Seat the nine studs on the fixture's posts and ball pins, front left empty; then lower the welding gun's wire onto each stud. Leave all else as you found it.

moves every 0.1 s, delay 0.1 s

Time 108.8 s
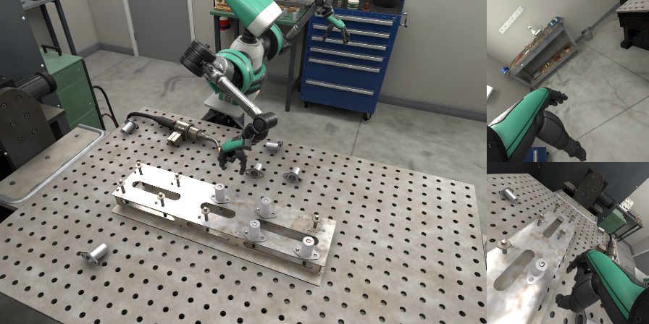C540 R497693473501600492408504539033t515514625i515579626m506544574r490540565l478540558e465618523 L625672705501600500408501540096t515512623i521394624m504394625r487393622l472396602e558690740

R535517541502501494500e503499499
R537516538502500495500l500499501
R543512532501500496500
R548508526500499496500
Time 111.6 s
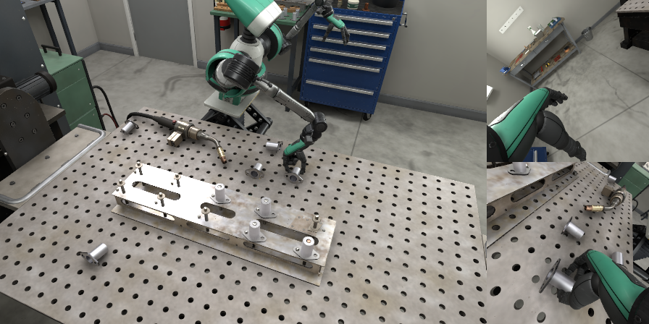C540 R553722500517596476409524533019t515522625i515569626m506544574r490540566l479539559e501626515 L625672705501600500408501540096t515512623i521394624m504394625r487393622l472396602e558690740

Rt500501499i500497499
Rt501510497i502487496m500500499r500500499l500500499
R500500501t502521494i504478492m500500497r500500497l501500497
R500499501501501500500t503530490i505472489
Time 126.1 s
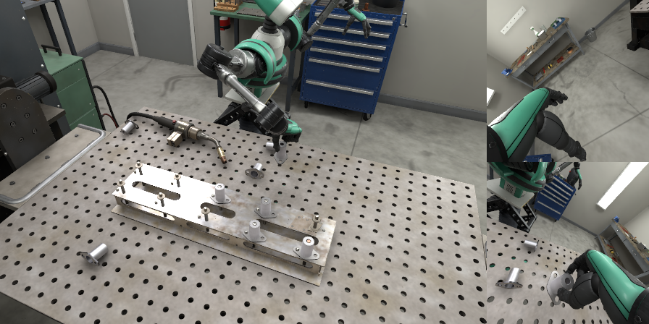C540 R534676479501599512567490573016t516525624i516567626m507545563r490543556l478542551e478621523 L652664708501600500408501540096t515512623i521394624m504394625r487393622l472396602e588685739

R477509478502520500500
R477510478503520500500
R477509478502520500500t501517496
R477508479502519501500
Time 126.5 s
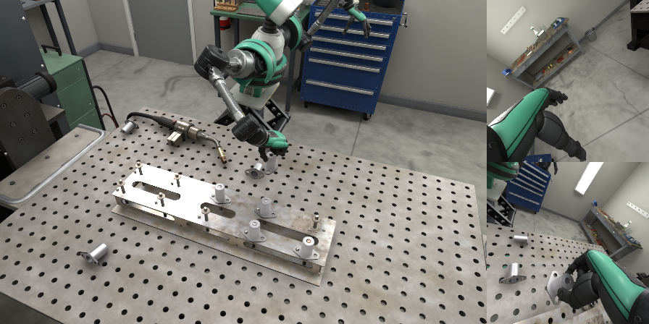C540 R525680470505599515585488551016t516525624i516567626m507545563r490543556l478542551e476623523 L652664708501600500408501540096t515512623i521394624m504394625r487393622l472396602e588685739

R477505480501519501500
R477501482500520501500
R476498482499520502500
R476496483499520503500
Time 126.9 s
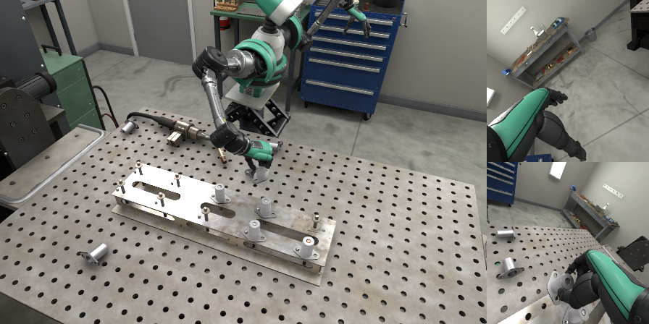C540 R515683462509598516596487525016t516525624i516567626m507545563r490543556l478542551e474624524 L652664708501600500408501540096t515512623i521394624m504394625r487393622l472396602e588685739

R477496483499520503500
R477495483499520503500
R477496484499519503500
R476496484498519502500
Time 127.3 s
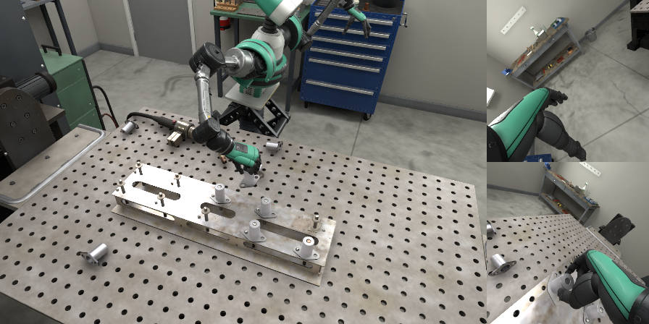C540 R504681454509599512599492493016t516525624i516567626m507545563r490543556l478542551e471621527 L652664708501600500408501540096t515512623i521394624m504394625r487393622l472396602e588685739

R476496483498520502500
R476495483499520503500
R477496483499520503500
R477497483499520502500
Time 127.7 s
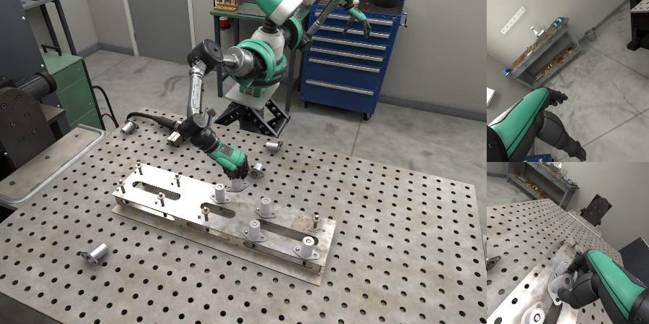C540 R496680448509599508595494469016t516525624i516567626m507545563r490543556l478542551e470619529 L652664708501600500408501540096t515512623i521394624m504394625r487393622l472396602e588685739

R477496483499520502500
R477495484499519503500
R477496484499519503500
R478496484498519503500
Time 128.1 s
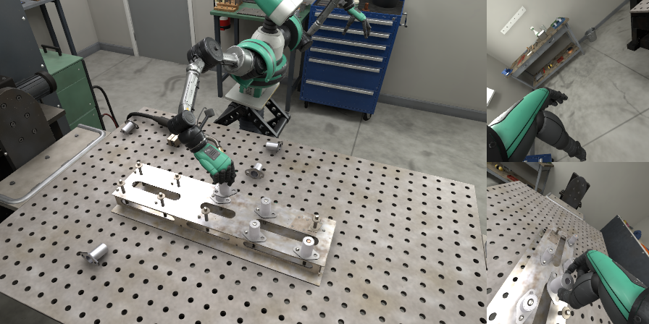C540 R486679441508600505583497444016t516525624i516567626m507545563r490543556l478542551e470618530 L652664708501600500408501540096t515512623i521394624m504394625r487393622l472396602e588685739

R478496483498520503500
R478498484499519502500
R480501486499517502500
R486509490499512502500
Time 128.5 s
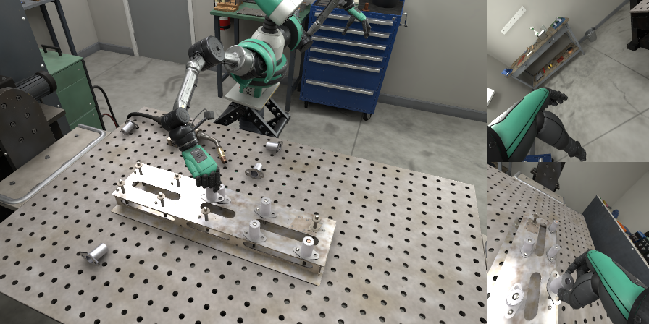C540 R477678434506600502564498423016t516525624i516567626m507545563r490543556l478542551e472617529 L652664708501600500408501540096t515512623i521394624m504394625r487393622l472396602e588685739

R492516494500507501500
R497519498
R499516499
R500510501
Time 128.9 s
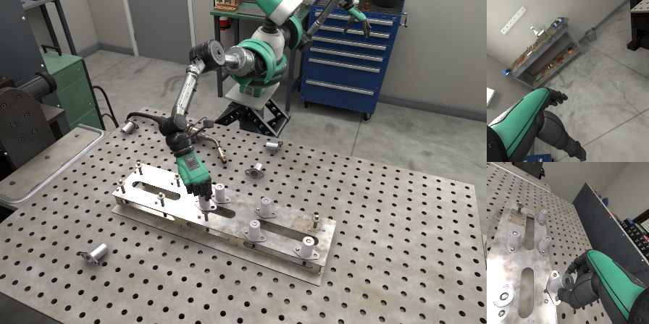C540 R473684430505600502555499416016t516525624i516567626m507545563r490543556l478542551e472620528 L652664708501600500408501540096t515512623i521394624m504394625r487393622l472396602e588685739

R500504501499500501500
hold
hold
hold
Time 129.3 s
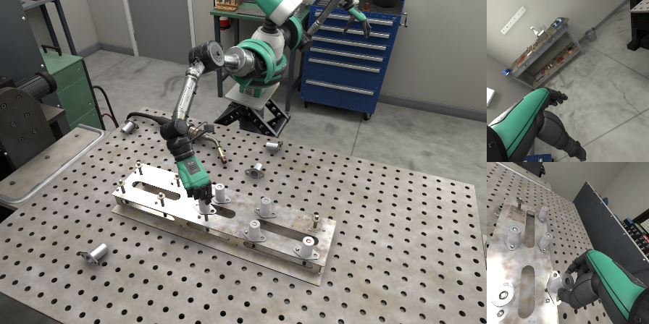C540 R472687431504600501554499416016t516525624i516567626m507545563r490543556l478542551e472619528 L652664708501600500408501540096t515512623i521394624m504394625r487393622l472396602e588685739

hold
R501500501500499500500
R502501502500498500500
R502505503500498500500
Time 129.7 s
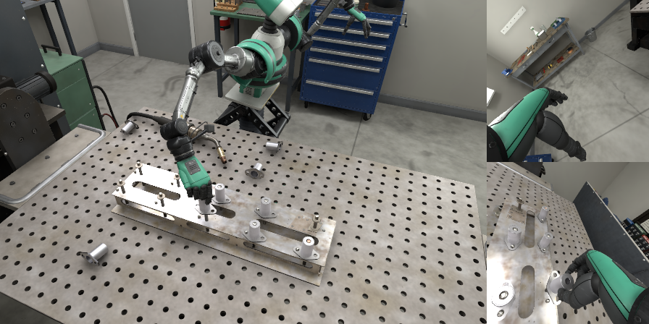C540 R473687431504600501555499416016t516525624i516567626m507545563r490543556l478542551e472619528 L652664708501600500408501540096t515512623i521394624m504394625r487393622l472396602e588685739

R501510502
R500514501500499500500
R500516500
R500517500
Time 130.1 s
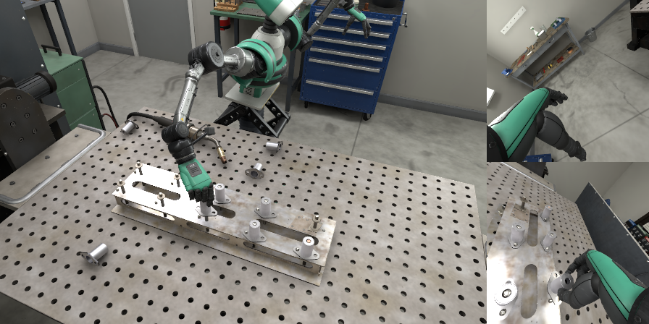C540 R473690431504600501557499418016t516525624i516567626m507545563r490543556l478542551e471621528 L652664708501600500408501540096t515512623i521394624m504394625r487393622l472396602e588685739

R500515500
R500509500
hold
hold
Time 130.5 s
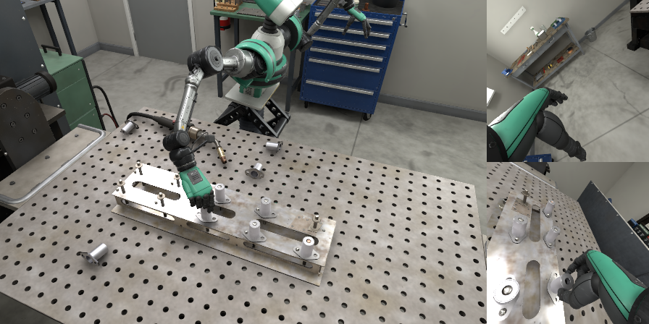C540 R473697431504600501557499418016t516525624i516567626m507545563r490543556l478542551e470624526 L652664708501600500408501540096t515512623i521394624m504394625r487393622l472396602e588685739

hold
hold
R500499500500500501500
R500500500
R500502501
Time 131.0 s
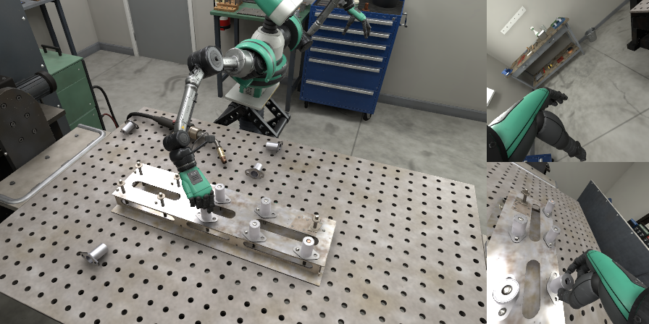C540 R473697431503600501557499418016t516525624i516567626m507545563r490543556l478542551e471623526 L652664708501600500408501540096t515512623i521394624m504394625r487393622l472396602e588685739

R500504501501500500500
R500505500
R500506500
R500507500
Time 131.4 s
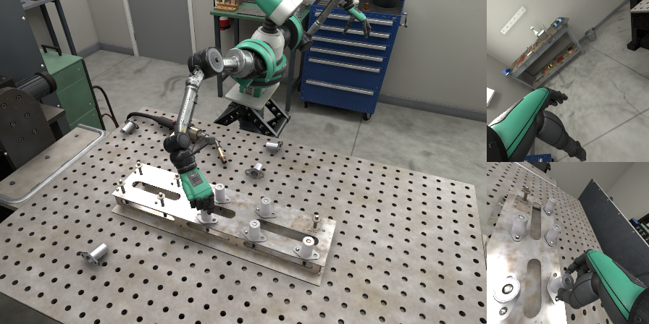C540 R473699431503600502557500418016t516525624i516567626m507545563r490543556l478542551e471624526 L652664708501600500408501540096t515512623i521394624m504394625r487393622l472396602e588685739

R500506501
hold
hold
hold
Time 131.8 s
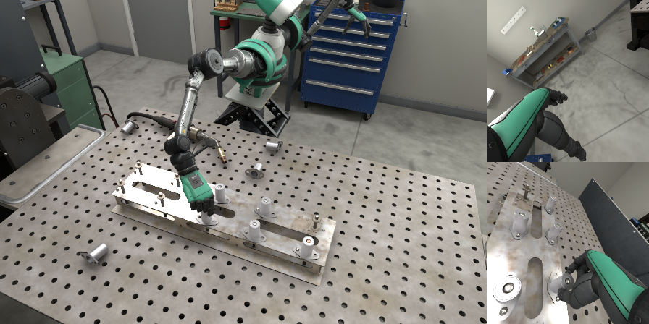C540 R473701432503600502557500418016t515525624i515567626m507545563r490543556l478542551e470625526 L652664708501600500408501540096t515512623i521394624m504394625r487393622l472396602e588685739

Rt500513497i501487497
Rt500504499i500496499
R500499500t500499500i500501500
Ri501501500
R499499499t501498500i501501500
R499497499t500498500i500502500
R500491500t500495500i500506500m500500502r500499501l500499501
R500484500t499491500i499510500m500499506r500500503
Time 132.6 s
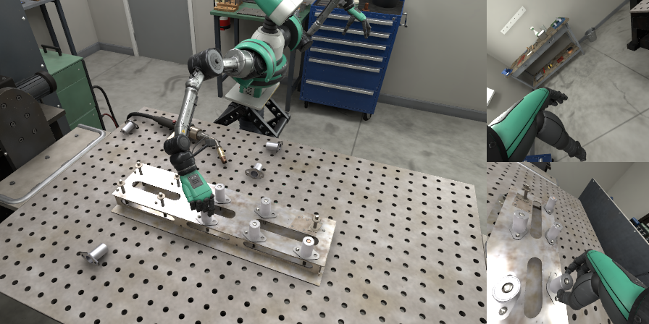C540 R473700431503600502557500418021t516522624i516570626m507545563r490543556l478542551e471625526 L652664708501600500408501540096t515512623i521394624m504394625r487393622l472396602e588685739

R500476501t500493500m500498507r500498506l501498505
R500472501t500496500m500499507r500499503l501499503
R500473500t500499500m500500505r500497504l500499503
R500479500r500498503l500499504
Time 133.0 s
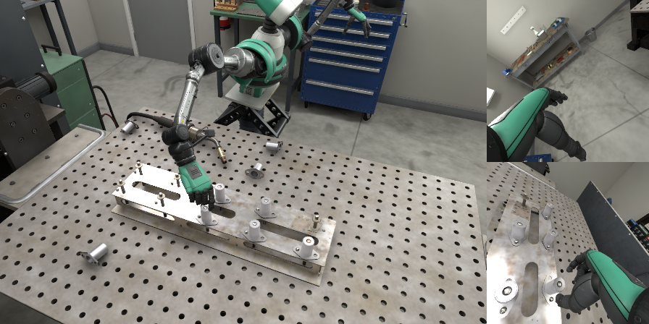C540 R473690432503600502557500418032t515514625i515579626m507543571r490541561l479540555e471621527 L652664708501600500408501540096t515512623i521394624m504394625r487393622l472396602e588685739

R500488500
R500496500m500500501r500500502l501500503
hold
Rr500501501
Rr500501501l500500501
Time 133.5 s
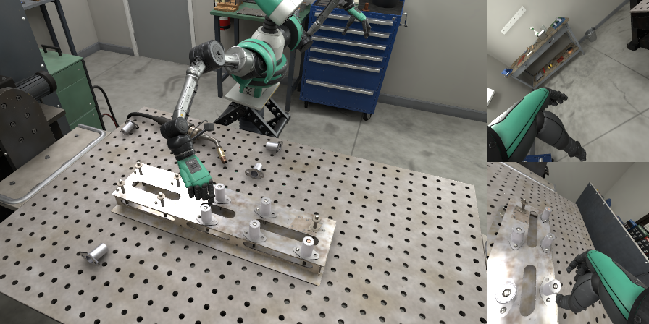C540 R473686431503600502557500418032t515514625i515579626m507543574r490540565l479539559e472619528 L652664708501600500408501540096t515512623i521394624m504394625r487393622l472396602e588685739

B495496500
Rr500500501 B486490500
B476483500
B469478499
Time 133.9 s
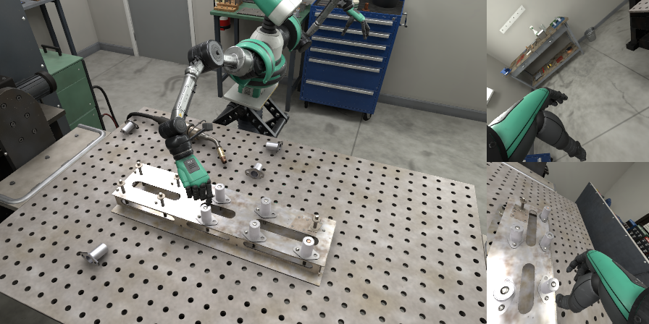C540 R470686431502600502557500418032t515514625i515579626m507543574r490540566l478539560e469619527 L649665707500600500408500540096t515512623i521394624m504394625r487393622l472396602e585685738

B464475499
B463474500
B466476500
B472479500
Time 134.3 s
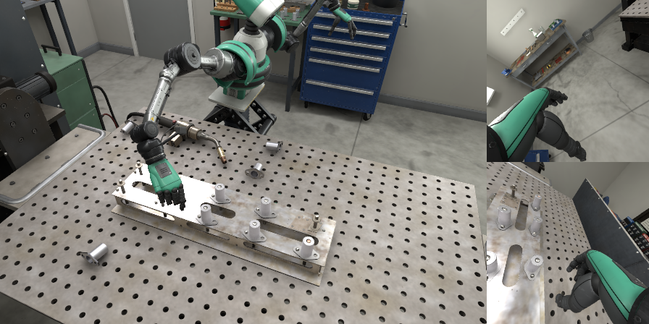C540 R451686427503600502557500418032t515514625i515579626m507543574r490540566l478539560e452619524 L630663703501600500408501540096t515512623i521394624m504394625r487393622l472396602e569685735

B479486499
B489492500
hold
hold
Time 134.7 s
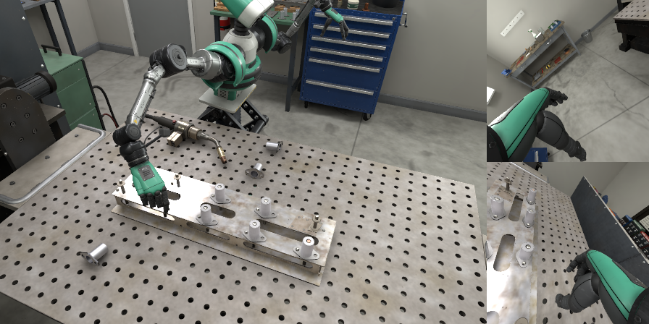C540 R441686425503600502557500418032t515514625i515579626m507543574r490540566l478539560e442619522 L621663701501600500408501540096t515512623i521394624m504394625r487393622l472396602e558685732

hold
hold
hold
L499500500
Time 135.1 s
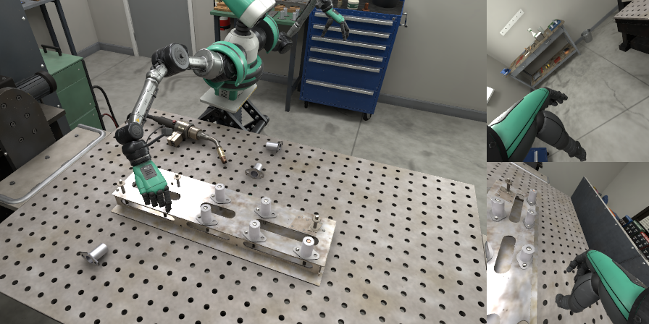C540 R442686425503600502557500418032t515514625i515579626m507543574r490540566l478539560e442619521 L622664701501600500408501540096t515512623i521394624m504394625r487393622l472396602e558685732

R501499500e501503501 L501506500e503507497
R501498500e503507501 L502512500e505514496
Re505510501 L501515500e507518495
R500499500e506511501 L500514500e507518496
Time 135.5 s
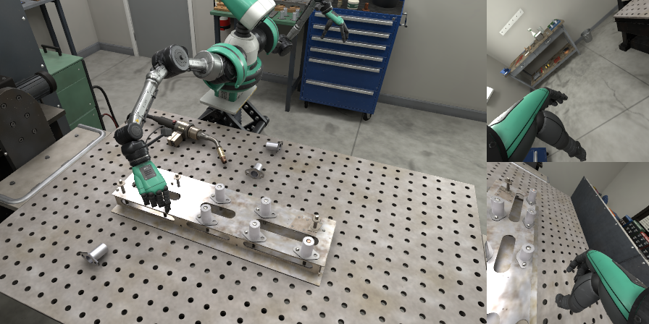C540 R442686425503600502557500418032t515514625i515579626m507543574r490540566l478539560e442620522 L622667701501600500408501540096t515512623i521394624m504394625r487393622l472396602e559688731

Re506510501 L500512500e506516496
L499508500e505512497
R500499500 Le503505498
hold
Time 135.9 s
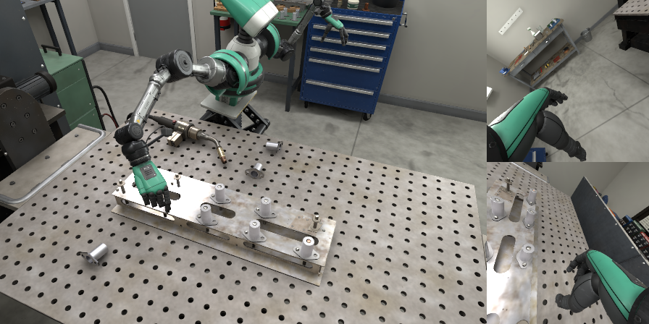C540 R443686425503600502557500418032t515514625i515579626m507543574r490540566l478539560e445624522 L622671701501600500408501540096t515512623i521394624m504394625r487393622l472396602e561695730

hold
hold
L500500500
hold
R499501500500499501500
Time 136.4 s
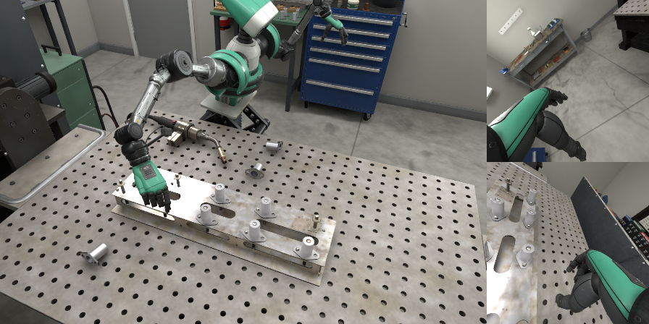C540 R442686425503600502557500418032t515514625i515579626m507543574r490540566l478539560e445625522 L622671701501600500408501540096t515512623i521394624m504394625r487393622l472396602e561695729

R496502501499496504500
R493505502499492508500
R490507503498488513500
R486509503497483517500
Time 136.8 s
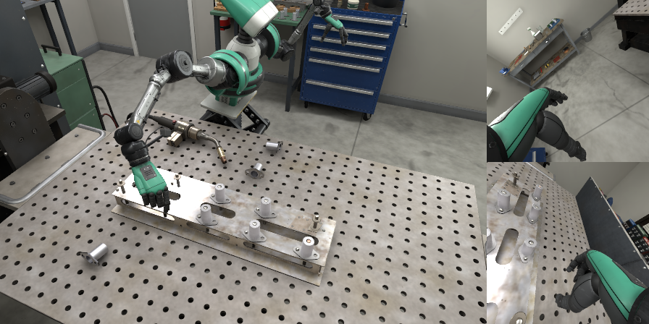C540 R440687426495600501563504422032t515514625i515579626m507543574r490540566l478539560e445625522 L622671701501600500408501540096t515512623i521394624m504394625r487393622l472396602e561695729

R482509503497479521500
R478509503498474524500
R475509502499470527500
R472507501500466530500e502504496
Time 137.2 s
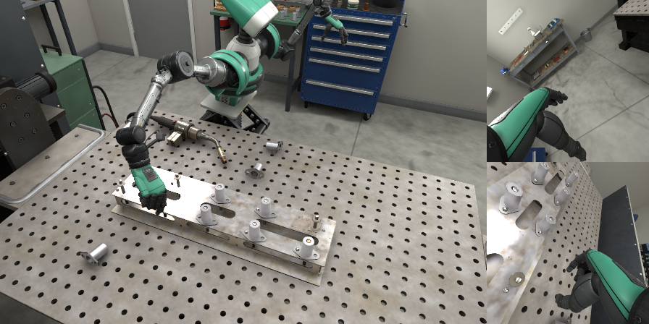C540 R430691426462592488582528450032t515514625i515579626m507543574r490540566l478539560e446625520 L622671701501600500408501540096t515512623i521394624m504394625r487393622l472396602e561695729

R470505500502463532500e502504497
R468501498504460533500e503504496
R468498497507458534500e505503495
R469495495509456535500e505503495
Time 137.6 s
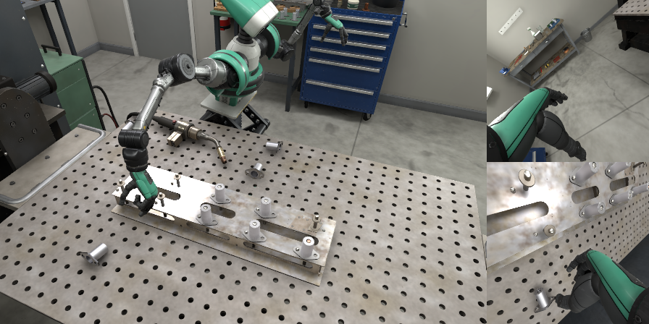C540 R417692425439572466578562492032t515514625i515579626m507543574r490540566l478539560e447626519 L622671701501600500408501540096t515512623i521394624m504394625r487393622l472396602e561695729

R470493494512455535500e505502496
R473490492516455534500e506504495
R475488491519456534500e505504496
R479488491521457533500e504504495
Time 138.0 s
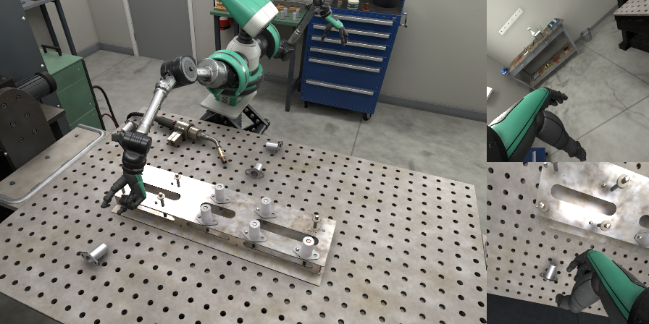C540 R404687421443550435520586548032t515514625i515579626m507543574r490540566l478539560e449628517 L622671701501600500408501540096t515512623i521394624m504394625r487393622l472396602e561695729

R482487492523460531500e504503496
R484487492524463530500e505503496
R487488492525466528500e505504496
R489489493525470526500e505504496
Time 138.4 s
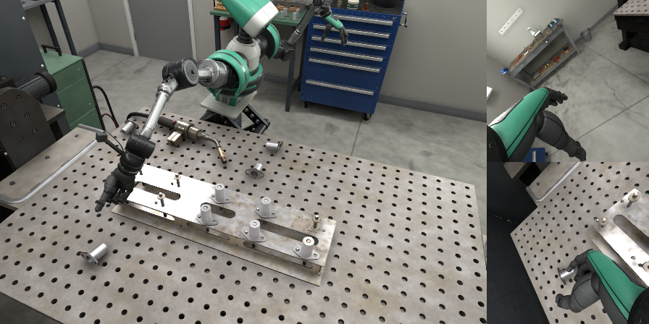C540 R399683418459552425462565566032t515514625i515579626m507543574r490540566l478539560e450629516 L622671701501600500408501540096t515512623i521394624m504394625r487393622l472396602e561695729

R491489495524474524500e503503497
R492491496522478521500e502502498
R494492497520481518500e502502498
R495493497517485515500e502502499
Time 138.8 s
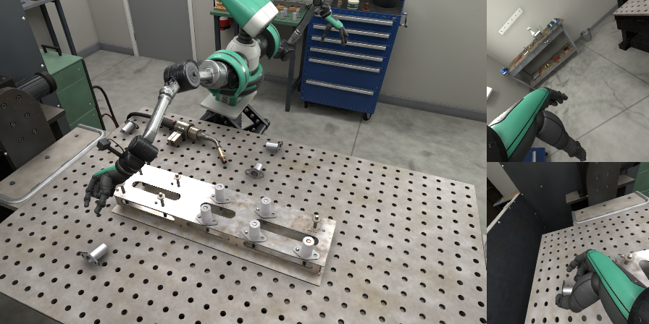C540 R395679416466565431424524560032t515514625i515579626m507543574r490540566l478539560e451631514 L622671701501600500408501540096t515512623i521394624m504394625r487393622l472396602e561695729

R496495498513489512500
R497496498509493509500
R498498499505496505500
R500499500502498502500
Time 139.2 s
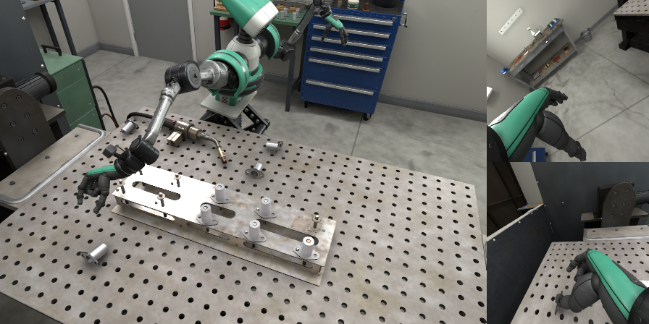C540 R394678415465571439413501550032t515514625i515579626m507543574r490540566l478539560e452631513 L622671701501600500408501540096t515512623i521394624m504394625r487393622l472396602e561695729

hold
hold
hold
R500512500
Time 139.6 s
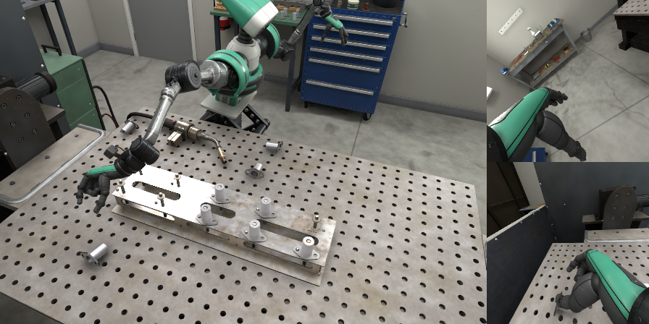C540 R394677415465571439413500549032t515514625i515579626m507543574r490540566l478539560e453631513 L622671701501600500408501540096t515512623i521394624m504394625r487393622l472396602e561695729

R500526500
R500540500
R500545500
R500549500
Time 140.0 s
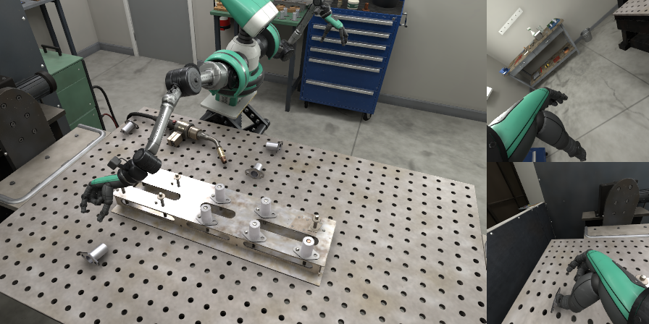C540 R394689415465571439413500549032t515514625i515579626m507543574r490540566l478539560e453634512 L622671701501600500408501540096t515512623i521394624m504394625r487393622l472396602e561695729

R500549500
R500543500
R500533501
R500518501
